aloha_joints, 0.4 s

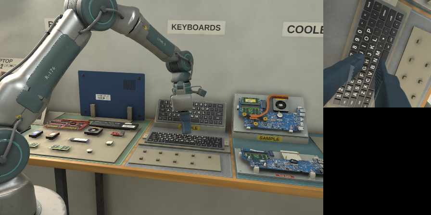R joints 9 35 86 -11 58 -123, 633 -135 59, 0 -17 -99, -86 -50 9, 28. Torso joints 27. Base. Camera -217 -658 427, 77 58 -27, 60 -80 2
[0.154, 0.609, 1.496, -0.197, 1.019, -2.154, 0.31, 0.027, 0.000, 0.000, 0.000]

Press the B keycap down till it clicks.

[0.310, 0.352, 1.784, 0.044, 0.669, -2.450, 0.99, 0.027, 0.000, 0.000, 0.000]
